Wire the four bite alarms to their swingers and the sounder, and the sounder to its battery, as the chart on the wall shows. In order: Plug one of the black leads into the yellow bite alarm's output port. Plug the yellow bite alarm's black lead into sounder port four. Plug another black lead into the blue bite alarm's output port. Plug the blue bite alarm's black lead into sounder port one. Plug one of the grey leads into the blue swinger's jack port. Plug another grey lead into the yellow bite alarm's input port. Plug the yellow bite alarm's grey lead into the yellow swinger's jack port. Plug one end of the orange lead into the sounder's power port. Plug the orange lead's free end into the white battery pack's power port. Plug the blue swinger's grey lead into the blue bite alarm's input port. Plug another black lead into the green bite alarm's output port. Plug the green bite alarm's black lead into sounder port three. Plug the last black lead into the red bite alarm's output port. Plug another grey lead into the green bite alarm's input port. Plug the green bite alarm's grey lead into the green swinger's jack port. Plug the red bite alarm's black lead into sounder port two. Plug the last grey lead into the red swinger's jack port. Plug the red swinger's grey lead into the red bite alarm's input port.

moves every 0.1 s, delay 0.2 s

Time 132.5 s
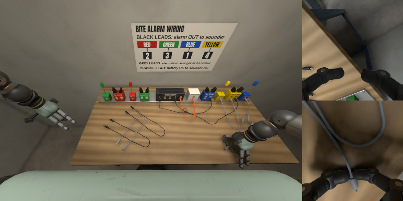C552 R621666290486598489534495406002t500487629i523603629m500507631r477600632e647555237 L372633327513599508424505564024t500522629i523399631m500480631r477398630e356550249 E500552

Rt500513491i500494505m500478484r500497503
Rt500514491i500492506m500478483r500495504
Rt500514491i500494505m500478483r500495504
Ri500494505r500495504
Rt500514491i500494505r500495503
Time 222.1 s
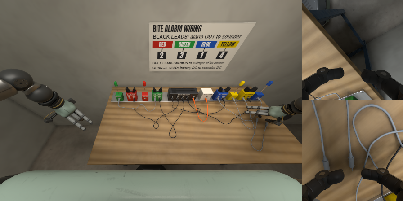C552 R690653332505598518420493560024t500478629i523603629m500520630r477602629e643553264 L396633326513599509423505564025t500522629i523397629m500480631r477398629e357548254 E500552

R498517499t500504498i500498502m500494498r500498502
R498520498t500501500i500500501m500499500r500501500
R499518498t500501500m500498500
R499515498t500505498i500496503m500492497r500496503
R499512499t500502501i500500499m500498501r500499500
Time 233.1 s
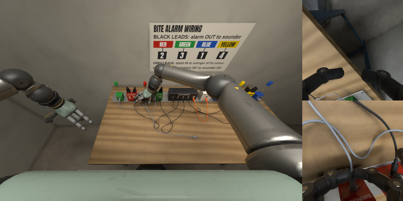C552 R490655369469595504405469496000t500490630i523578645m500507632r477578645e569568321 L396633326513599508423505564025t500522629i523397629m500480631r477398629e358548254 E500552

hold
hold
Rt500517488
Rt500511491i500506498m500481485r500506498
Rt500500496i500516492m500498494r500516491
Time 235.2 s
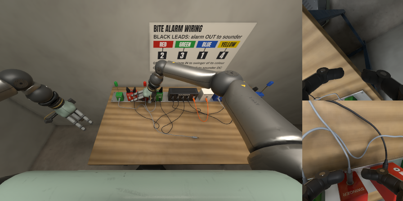C552 R494645364469595503405470494024t500478629i523601631m500520631r477602629e580562320 L396634326513599508423505564025t500522629i523397629m500480631r477398629e358548253 E500552

R560495483501492497500e546491485
R559496483501492497500e544492482
R558496483501492497500e543493478
R559496483501492497500e541484477
R558496483502493497500e539482475
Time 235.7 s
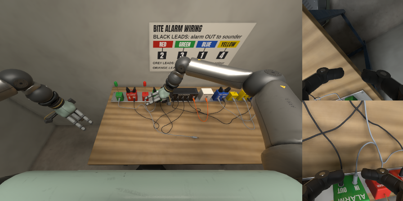C552 R523640355474597503405475480024t500478629i523601631m500520631r477602629e605558311 L396634326513599508423505564025t500522629i523397629m500480631r477398629e357548253 E500552

R559496483502493497500e538488471
R559496483502493497500e536492469
R559497483502492497500
R559496484502492498500
R559496483502493498500
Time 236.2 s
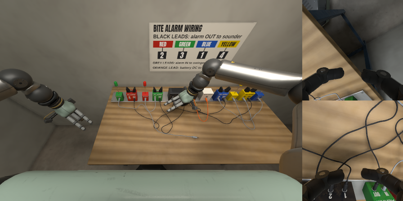C552 R555638346479598503408481466024t500478629i523601631m500520631r477602629e626551294 L396633326513599509423505564025t500522629i523397629m500480631r477398629e357548254 E500552

R559496483502493497500
R558496484502492497500
R558496484502492497500e519496464
R558497484503493497500e517497463
R559497484503493498500e514499462
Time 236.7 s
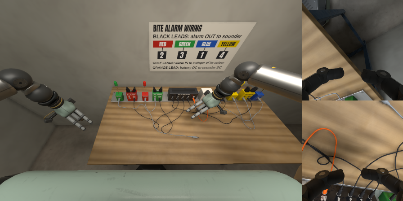C552 R587636338482598504413487452024t500478629i523601631m500520631r477602629e640550272 L396633326513599509423505564025t500522629i523397629m500480631r477398629e357548254 E500552

R559497484503492498500
R557496484503492497500
R555496485503493497500
R545497487502494498500
R530498491501496499500
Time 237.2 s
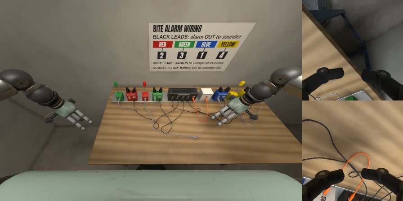C552 R619635330485599508421493439024t500478629i523601631m500520631r477602629e646551252 L396633326513599508423505564025t500522629i523397629m500480631r477398629e357548254 E500552

R516499496501498499500
R505499498
hold
hold
hold
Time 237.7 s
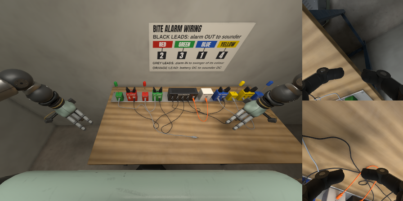C552 R631634326486599509424495435024t500478629i523601631m500520631r477602629e647551248 L396633326513599508423505564025t500522629i523397629m500480631r477398629e357548254 E500552

R500499499
hold
R499499500
hold
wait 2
B500497500
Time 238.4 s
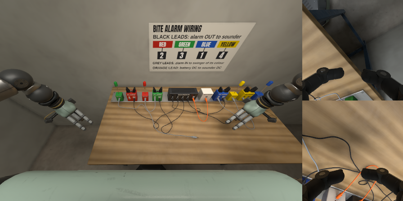C552 R631634327486599509424495435024t500478629i523601631m500520631r477602629e647551248 L396633326513599509423505564025t500522629i523397629m500480631r477398629e357548254 E500552

B500485500
B500470500
B500458500
B499455500
B499461500
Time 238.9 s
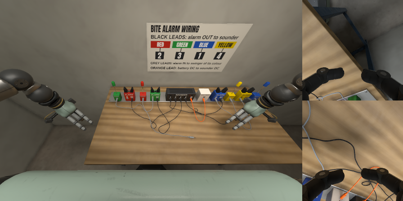C552 R632633327487599509424496435024t500478629i523601631m500520631r477602629e649551248 L397634326514599508423505564025t500522629i523397629m500480631r477398629e359548254 E500552

B500476500
hold
hold
hold
hold
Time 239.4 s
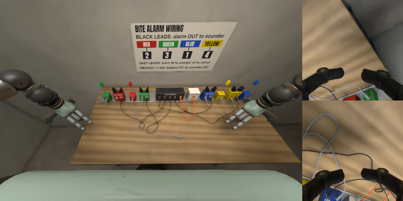C552 R629634327486599509424495435024t500478629i523601631m500520631r477602629e646551248 L394633326513599508423505564025t500522629i523397629m500480631r477398629e356549254 E500552

hold
hold
hold
hold
hold
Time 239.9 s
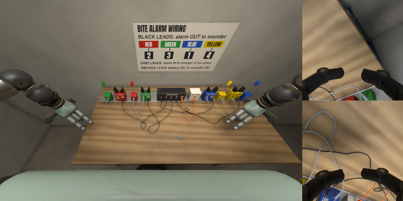C552 R630634327486599509424495435024t500478629i523601631m500520631r477602629e646551248 L395633326513599509423504564025t500522629i523397629m500480631r477398629e356548254 E500552

hold
L512500497500502500500
L527502496500505500500
L542503494500508500500
L554505492500510500500
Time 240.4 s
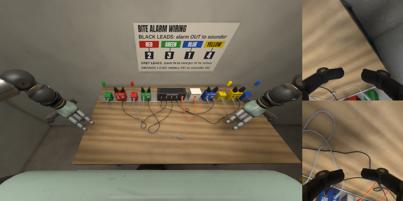C552 R631634327486599509424495435024t500478629i523601631m500520631r477602629e647551248 L401634326513599508425505567025t500522629i523397629m500480631r477398629e358548257 E500552

L560506491501512499500
L561505491501512499500e515492539
L561505491500512499500
L561505491500512499500
L561506490500512499500
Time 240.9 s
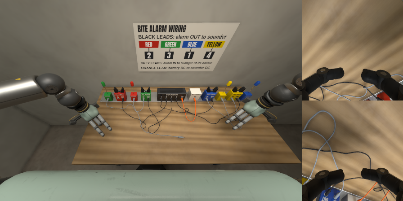C552 R631634327486599509424495435024t500478629i523601631m500520631r477602629e647551248 L433637321515599506441504581025t500522629i523397629m500480631r477398629e365545276 E500552

L561506491500512499500
L561506491500512499500e544500550
L560505491500511499500e549498547
L560505491500511499500
L560505491501512499500
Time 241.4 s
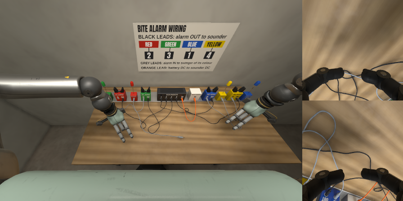C552 R631634327486599509424495435024t500478629i523601631m500520631r477602629e646551248 L467641316516599501461505592025t500522629i523397629m500480631r477398629e387545303 E500552

L560506491501512499500
L561506491500512499500
L559506491500511499500e561504522
Re500501502 L560505491500512499500
L560505491500512499500
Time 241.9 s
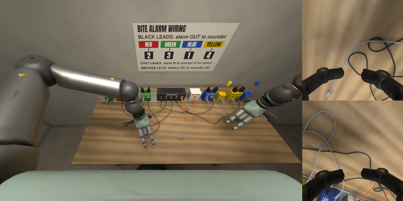C552 R630635326486599509424495435024t500478629i523601631m500520631r477602629e646551248 L500645311517599498482505598025t500522629i523397629m500480631r477398629e419549320 E500552

L560506490500512499500
L561504491501512499500
L557506492501511499500e561503497
L547510492500509499500
L535514494500507499500
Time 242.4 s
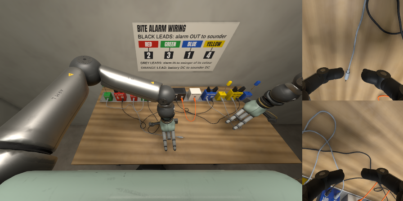C552 R630634327486599509424495435024t500478629i523601631m500520631r477602629e646551248 L533648306517598494505506600025t500522629i523397629m500480631r477398629e453552323 E500552

L519518496501504500500
L508518499
L501512499
L499504499500500499500
L499499499
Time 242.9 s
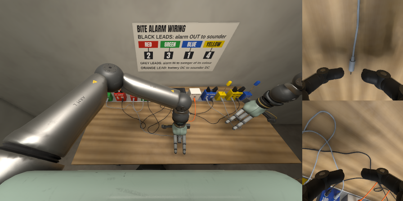C552 R630634327486599509424495435024t500478629i523601631m500520631r477602629e646551248 L544657305516598493512505599025t500522629i523397629m500480631r477398629e465557320 E500552

hold
L499500499t500497500m500502500
L498506498m500502499
L498511496t500494498i500503503m500507497r500503502
L498513496t500498500i500499500m500502500r500499500
L498512498t500498499i500502501m500505498r500501501
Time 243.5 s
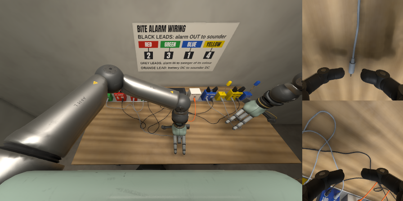C552 R630634327486599509424495435024t500478629i523601631m500520631r477602629e646551248 L544659305517598493512505599021t500520629i523398629m500481630r477398629e464559320 E500552

L499510498t500501501i500499499m500499502r500498498
L499509499t500499500i500499499m500502500r500499500
L499506499t500494497i500500499m500509496r500504503
L499502499t500498500i500497497m500502500r500499499
Lt500496501i500497497m500503502r500499499
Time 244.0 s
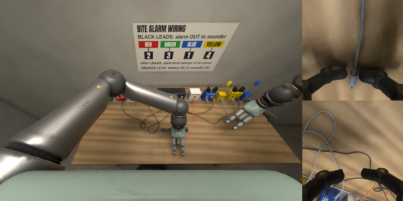C552 R630634327486599509424495435024t500478629i523601631m500520631r477602629e646551248 L544665304517598493512505599015t500518629i523400632m500485630r477398629e465563319 E500552

Lt500497502m500502503
hold
Lt500496500m500505500
Lt500496500m500505500
Lt500497498i500497497m500506496r500501501
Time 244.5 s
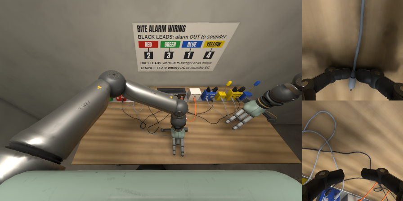C552 R630634327486599509424495435024t500478629i523601631m500520631r477602629e646551248 L544665304517598493512505599004t500513629i523401632m500491631r477398629e465563319 E500552

Lt500492495i500499500m500514490r500504504
Lt500486490i500503502m500522483r500506505
Lt500488493i500506505m500518488r500506505
Lt500491495m500514491r500506505
Lt500490494i500506505m500516489r500506505
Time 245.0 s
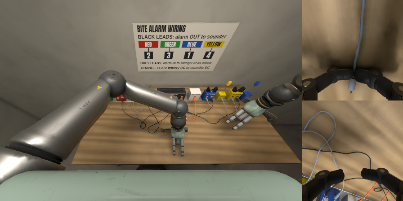C552 R630634327486599509424495435024t500478629i523601631m500520631r477602629e646551248 L544665304517598493512505599000t500510628i523402633m500494630r477402633e465563319 E500552

Li500507505m500517489r500507505
Lt500489493i500508506m500519487
Lt500487492m500521485
L500498500t500486491m500523483r500504502
L499489500r500504502
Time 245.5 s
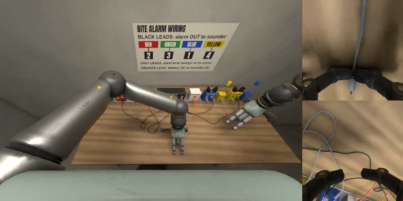C552 R630634327486599509424495435024t500478629i523601631m500520631r477602629e646551248 L544665304516598492512506599000t500510628i523404635m500494630r477411640e465563319 E500552

L499477500t500485490r500505503
L496462500501499500500t500488493i500503502m500519487r500506503
L491453502500497500500t500492495i500503502m500514491r500506503
L473465511500489501500i500501501m500513492r500504502e473478507
L456486519499481502500t500491494m500516490r500503501e461489508
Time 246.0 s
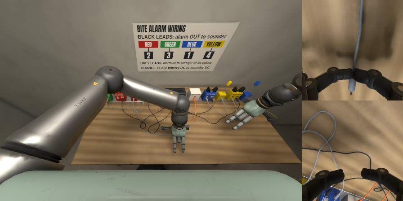C552 R630634327486599509424495435024t500478629i523601631m500520631r477602629e646551248 L543653304517598493511505599000t500510629i523411640m500494631r477418643e461554321 E500552

L448497524499477502500t500489493m500518488
L445500526499476502500t500490494m500517489r500502501
L447501524498477502500t500493496m500512493r500503501
L447500524498477502500r500502501
L448501524498477503500m500512492r500501500
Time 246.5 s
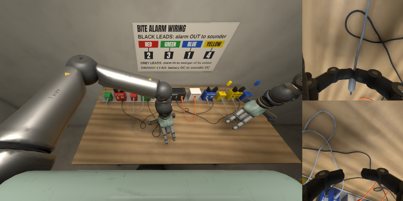C552 R630634327486599509424495435024t500478629i523601631m500520631r477602629e646551248 L519646317515599498473506596000t500510629i523413642m500494631r477422645e435551323 E500552

L446501524498477503500
L445501525498476502500e457498489
L447501525498477501500e460497487
L447500525498477501500e462499485
L446500525498477502500e465500483
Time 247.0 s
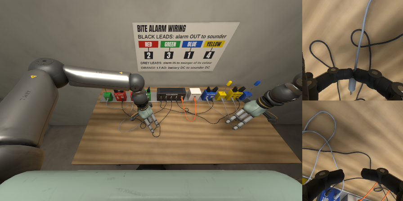C552 R630634326486599509424495435024t500478629i523601631m500520631r477602629e646551248 L490647331512599500434508575000t500510629i523413642m500494631r477424645e410551317 E500552

L446501525498477501500e468499485
L446501525497477501500
L446500525497477501500
L446502524498476501500
L449502525498478500500
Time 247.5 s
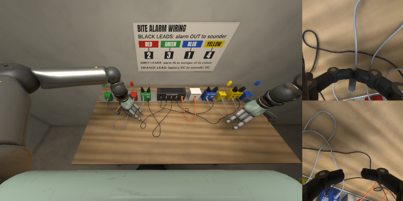C552 R630634326486599509424495435024t500478629i523601631m500520631r477602629e646551248 L461648345510599499408510539000t500510629i523413642m500494631r477423645e393551308 E500552

L455503523498481500500
L469508520499487500500
L483513518500492500500
L492515516e511505508
L497513513
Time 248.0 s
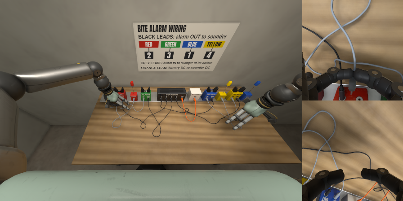C552 R631634326486599509424495435024t500478629i523601631m500520631r477602629e647551248 L439651358511599499401511505000t500510629i523413642m500494631r477423645e389554305 E500552

L499508507
hold
hold
hold
L499495503500498500500
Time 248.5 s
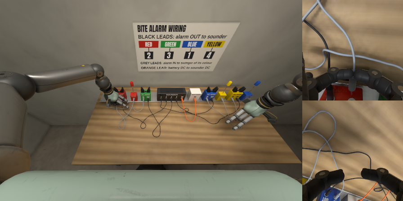C552 R631634326486599509424495435024t500478629i523601631m500520631r477602629e646551247 L438656363510599500401510504000t500510629i523413642m500494631r477423645e391555307 E500552

L499493506500496500500
L499496507
L499501505
L499501505
L499499506
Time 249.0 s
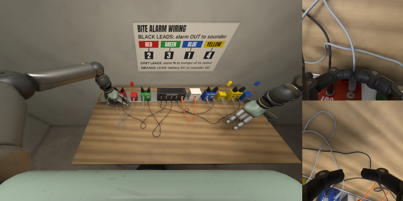C552 R631634326486599509424495435024t500478629i523601631m500520631r477602629e646551248 L438654366510599500401510500000t500510629i523413642m500494631r477423645e393555308 E500552

L499496507501500499500
L500495508501501499500t500491494i500498498m500515490r500499500
L500496509501502500500t500489493m500517488
L500496512503502500500t500488492m500519486
L500496512506501499500t500486491m500521484
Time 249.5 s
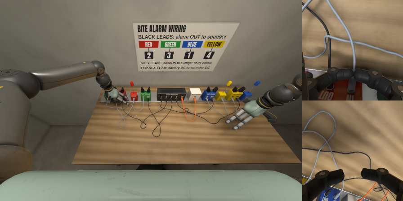C552 R631634327486599509424495435024t500478629i523601631m500520631r477602629e646551248 L438654369511599499401511501000t500510629i523414642m500494631r477423645e395555310 E500552

L500495512507499499500t500485489m500523482
L500495510505499500500t500484489m500524481
hold
L500496503501501499500m500525480
L500498498499501499500
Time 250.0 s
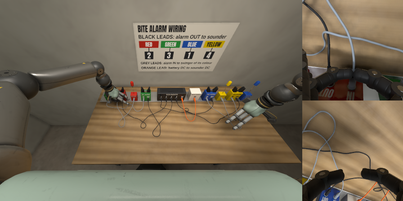C552 R631634327486599509424495435024t500478629i523601631m500520631r477602629e646551249 L438654371510599505401510502000t500510630i523416643m500493632r477422645e394555309 E500552

L500499497
hold
hold
hold
Lt500485489m500523482
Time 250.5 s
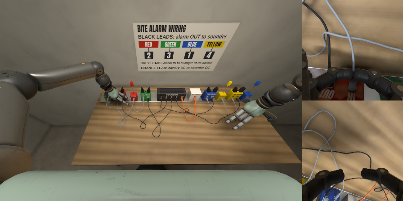C552 R631634326486599509424495435024t500478629i523601631m500520631r477602629e646551247 L438655369511599504401511503000t500510630i523416643m500494632r477422645e393555307 E500552

Lt500484488i500495497m500525480
Lt500486489i500497498m500522482r500498499
Lt500496494i500490494m500509491r500488494
Lt500507500i500486490m500493498r500480488
Lt500511500m500487499r500484490
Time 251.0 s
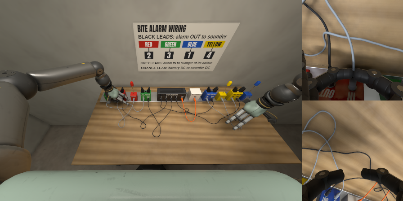C552 R631634326486599509424495435024t500478629i523601631m500520631r477602629e646551247 L438654369511599504401511503000t500510630i523415642m500494632r477421645e393555308 E500552

Lt500512500i500492494m500485500r500488491
Lt500508500i500496496m500490501r500491493
Lt500503500i500496496m500496501
hold
Li500498498
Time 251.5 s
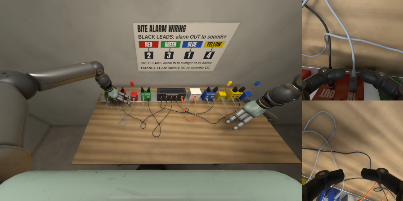C552 R631634326486599509424495435024t500478629i523601631m500520631r477602629e646551248 L438654369511599504401511503024t500521629i523402634m500480630r477400631e393555308 E500552

Lm500501500
L500493496
L499483492i500496497
L493473485500502500500
L481468476501506501500i500495496
